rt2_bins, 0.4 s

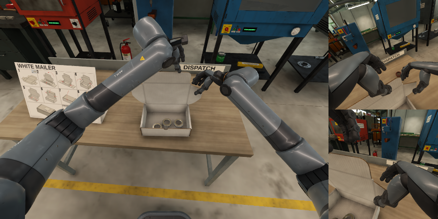R 650 -152 1010, 8 59 -80, 100 -2 8, 49, tips 17 11 124, 26 74 125, 6 81 124, -16 85 121. L 647 -62 1134, 7 -37 -93, -98 16 -14, 45, tips 16 -16 124, 26 -77 125, 6 -78 125, -15 -78 121. Base. Head 0 50. Camera 127 0 1464, 64 0 -77, 0 -100 0

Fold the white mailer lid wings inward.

0 128 133 122 128 128 128 158 128 132 128 128 123 128 128 123 128 128 123 128 162 115 135 123 128 127 135 128 128 128 128 128 128 128 128 128 128 128 128 128 128 128 128 128
